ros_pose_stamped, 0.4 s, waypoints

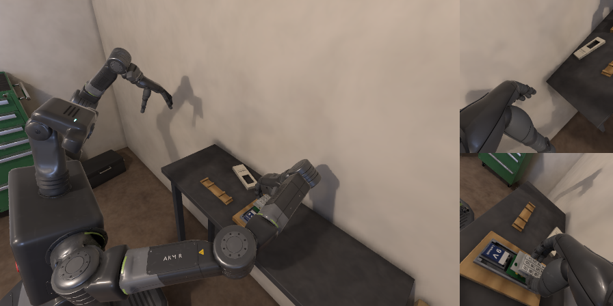R 630 -248 928, 2 2 -100, -3 100 2, 31, tips 15 24 124, 23 70 125, 7 70 125, -10 42 56, -22 42 51. L 473 284 1121, 0 0 -100, -99 17 0, 96, tips 15 12 123, 21 -106 124, 4 -106 125, -13 -107 122, -28 -104 102. Base. Camera 142 -584 1540, 54 61 -58, 78 -63 6
right_pose: {position: {x: 0.6303, y: -0.2479, z: 0.9284}, orientation: {x: -0.017, y: 1.000, z: 0.009, w: 0.011}}
right_gripper: {position: 0.0307}
right_thumb: {thumb_x: 0.0150, thumb_y: 0.0242, thumb_z: 0.1241}
right_index: {index_x: 0.0234, index_y: 0.0696, index_z: 0.1251}
right_middle: {middle_x: 0.0065, middle_y: 0.0703, middle_z: 0.1251}
right_ring: {ring_x: -0.0100, ring_y: 0.0421, ring_z: 0.0560}
right_little: {little_x: -0.0217, little_y: 0.0418, little_z: 0.0512}
left_pose: {position: {x: 0.4728, y: 0.2844, z: 1.1212}, orientation: {x: 0.644, y: -0.765, z: 0.001, w: 0.000}}
left_gripper: {position: 0.0960}
left_thumb: {thumb_x: 0.0150, thumb_y: 0.0120, thumb_z: 0.1231}
left_index: {index_x: 0.0211, index_y: -0.1057, index_z: 0.1242}
left_middle: {middle_x: 0.0040, middle_y: -0.1062, middle_z: 0.1253}
left_ring: {ring_x: -0.0125, ring_y: -0.1069, ring_z: 0.1215}
left_little: {little_x: -0.0281, little_y: -0.1044, little_z: 0.1022}
base: {forward: 0.0000, left: 0.0000, turn_left: 0.000}

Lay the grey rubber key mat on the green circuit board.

right_pose: {position: {x: 0.6316, y: -0.2506, z: 0.9186}, orientation: {x: -0.033, y: 0.999, z: 0.004, w: 0.011}}
right_gripper: {position: 0.0158}
right_thumb: {thumb_x: 0.0160, thumb_y: 0.0358, thumb_z: 0.1215}
right_index: {index_x: 0.0226, index_y: 0.0636, index_z: 0.1237}
right_middle: {middle_x: 0.0064, middle_y: 0.0658, middle_z: 0.1235}
right_ring: {ring_x: -0.0103, ring_y: 0.0420, ring_z: 0.0562}
right_little: {little_x: -0.0212, little_y: 0.0413, little_z: 0.0515}
left_pose: {position: {x: 0.4719, y: 0.2844, z: 1.1218}, orientation: {x: 0.643, y: -0.765, z: 0.001, w: 0.000}}
base: {forward: -0.0002, left: 0.0000, turn_left: 0.000}
